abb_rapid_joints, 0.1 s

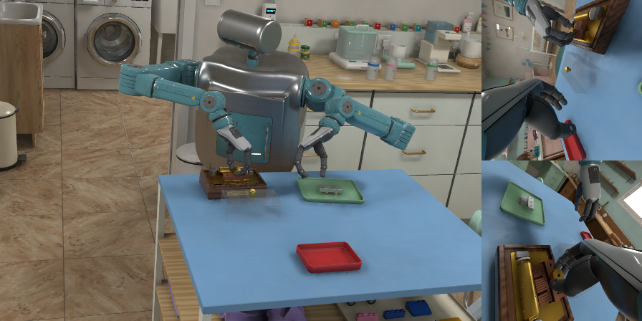R joints 114 22 -94 109 83 -52 22, 474 52 888, 1 -1 -100, 36 93 -1, 19, tips 16 29 124, 24 62 125, 6 63 125. L joints 59 72 -26 133 68 -70 -18, 517 291 939, 49 29 -82, -50 87 1, 41, tips 15 -19 125, 24 -75 125, 6 -75 125. Torso joints 164. Base. Camera 2238 413 1680, -90 -18 -39, -23 97 9
T_ROB_R: MoveAbsJ [113.6,21.6,-94.4,108.5,83.0,-51.9,22.5], vmax, fine, tool0;
T_ROB_R: g_MoveTo 18.6;
T_ROB_R: Set_thumb [15.8,28.6,124.3];
T_ROB_R: Set_index [24.3,61.7,125.3];
T_ROB_R: Set_middle [6.5,62.8,124.7];
T_ROB_L: MoveAbsJ [59.0,71.9,-26.2,133.1,68.4,-70.1,-18.4], vmax, fine, tool0;
T_ROB_L: g_MoveTo 41.0;
T_ROB_L: Set_thumb [15.0,-18.9,124.6];
T_ROB_L: Set_index [24.1,-75.1,125.0];
T_ROB_L: Set_middle [6.0,-74.7,125.2];
Set_torso [163.6];
Set_base [0.0,0.0,0.0];

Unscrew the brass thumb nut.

T_ROB_R: MoveAbsJ [108.0,20.0,-88.7,98.6,101.6,-56.1,-15.5], vmax, fine, tool0;
T_ROB_R: g_MoveTo 4.2;
T_ROB_R: Set_thumb [16.8,45.7,119.4];
T_ROB_R: Set_index [23.0,54.9,123.3];
T_ROB_R: Set_middle [6.2,56.2,122.1];
T_ROB_L: MoveAbsJ [58.8,71.8,-26.3,133.0,68.3,-70.0,-18.5], vmax, fine, tool0;
T_ROB_L: Set_thumb [15.1,-18.6,124.6];
T_ROB_L: Set_index [24.1,-75.1,124.9];
T_ROB_L: Set_middle [5.9,-74.7,125.1];
Set_base [-0.1,-0.1,0.0];
